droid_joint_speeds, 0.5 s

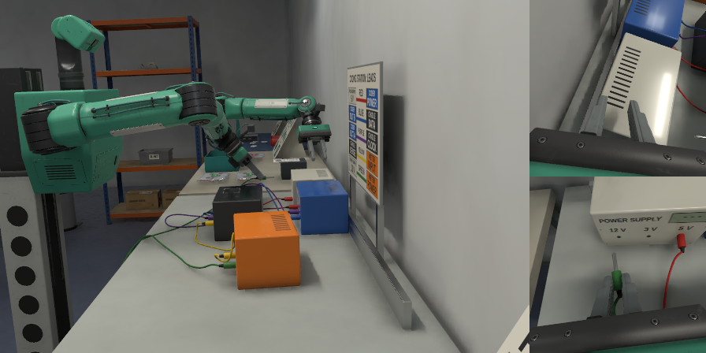R joints 98 2 -106 95 -125 72 94, 617 132 900, 63 10 -77, 17 -99 0, 13. L joints 92 24 -94 46 -50 70 -66, 822 149 955, 11 -64 -76, -99 -17 0, 30. Torso joints 554. Base. Camera 671 -1553 1210, -2 98 -18, 100 1 -4

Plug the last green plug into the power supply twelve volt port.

[-0.08, -0.15, 0.00, -0.35, 0.03, 0.07, 0.05, 1.00, 0.00, 0.00, 0.00, 0.01, 0.00, 0.00, 0.00, 0.73, 0.000, 0.000, 0.000, 0.000]
